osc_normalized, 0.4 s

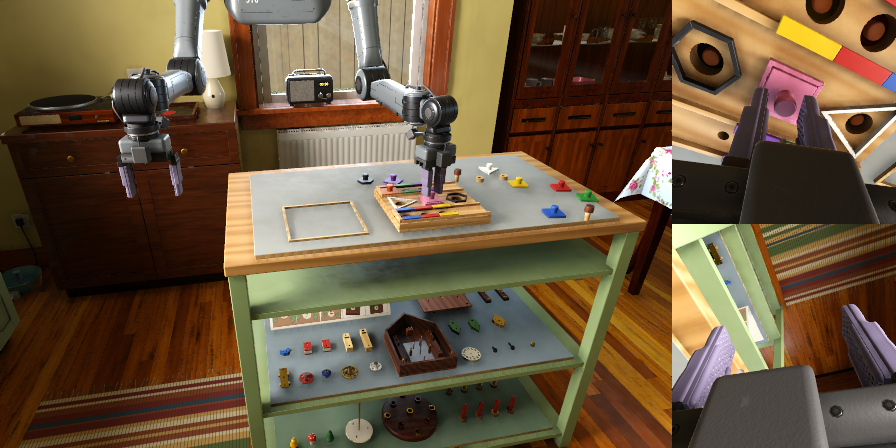R 596 -277 146, 0 0 -100, 0 -100 0, 94. L 476 396 71, 0 0 -100, 38 -93 0, 28. Base. Camera 1576 74 542, -89 5 -45, 6 100 -1

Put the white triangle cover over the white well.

[0.000, 0.000, 0.000, 0.000, 0.000, 0.000, -1.00, -0.309, 0.302, 0.138, -0.002, -0.002, -0.061, 0.35, 0.000, 0.000, 0.000]
